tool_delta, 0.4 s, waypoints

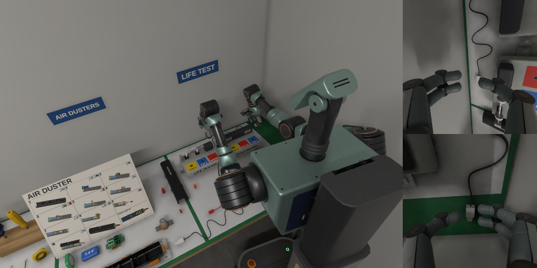R 225 906 1104, 13 99 5, -42 0 91, 25, tips 0 -22 129, 12 21 131, -12 21 131. L -77 798 948, -19 89 41, 29 45 -85, 27, tips 0 23 130, 12 -21 131, -12 -21 131. Base. Camera 1731, -8 65 75, 99 12 0

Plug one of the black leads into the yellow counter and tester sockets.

R501500520501500510501t500500500i500500500m500501500 L500500500500500500499t500499500i500500500m500500500 B500500500
